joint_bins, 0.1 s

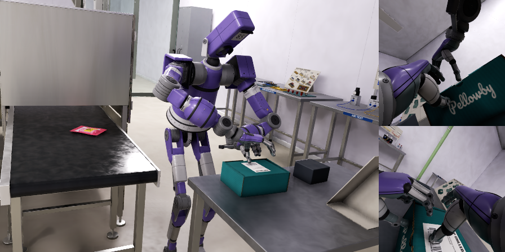R joints 111 36 -114 95 31 3 51, 547 26 126, 21 42 -88, 40 79 47, 89, tips 17 -6 124, 21 98 125, 4 98 125, -13 99 122. L joints 58 31 -89 108 -65 -82 101, 492 36 97, 86 -2 -50, -50 2 -86, 45, tips 15 -17 125, 23 -77 125, 6 -77 126, -10 -40 66. Torso joints 434. Base. Camera 1661 -908 612, -86 44 -26, 43 90 9

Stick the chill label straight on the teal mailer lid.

132 129 126 130 129 127 129 237 128 128 128 128 128 128 128 128 128 128 128 128 127 131 128 132 127 127 127 138 128 132 128 128 125 128 128 125 128 128 128 128 128 128 128 128
